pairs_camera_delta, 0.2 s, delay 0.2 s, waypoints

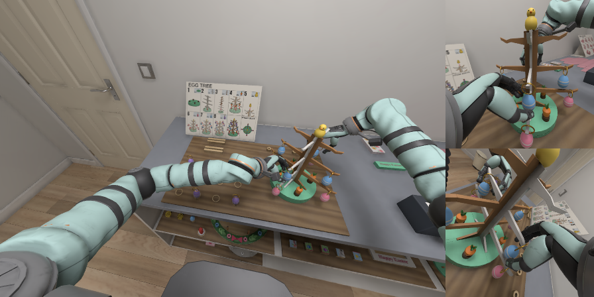R 371 3 579, -3 72 69, -92 -30 26, 37, tips 12 15 104, 20 64 105, 5 65 105. L 211 88 513, 69 62 38, -37 75 -55, 37, tips 13 -15 104, 20 -64 106, 5 -64 106. Base. Head 10 41. Camera 583, -1 -71 -70

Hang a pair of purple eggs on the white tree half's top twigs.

R: position x=+9 y=-78 z=-35 rotation rx=-1.4 ry=+9.7 rz=+7.3 grip=+3 thumb thumb_x=+0 thumb_y=-1 thumb_z=+0 index index_x=+0 index_y=+2 index_z=+0 middle middle_x=+0 middle_y=+1 middle_z=+0 | L: position x=-70 y=-20 z=+8 rotation rx=-0.2 ry=-4.4 rz=-6.5 grip=+3 thumb thumb_x=+0 thumb_y=+1 thumb_z=+0 index index_x=+0 index_y=-2 index_z=+0 | base forward=+0 left=+0 turn_left=+0.0 | head pan=+0.7 tilt=-0.7
